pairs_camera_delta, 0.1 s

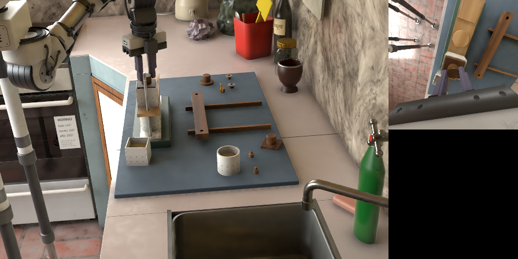R -132 -152 1470, 0 85 52, 84 -29 47, 27. Base. Camera 767, -6 -88 -48

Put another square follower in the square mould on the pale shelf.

position x=-1 y=+3 z=+3 rotation rx=-2.6 ry=+1.4 rz=-2.2 grip=-8 | base forward=+0 left=+0 turn_left=+0.0
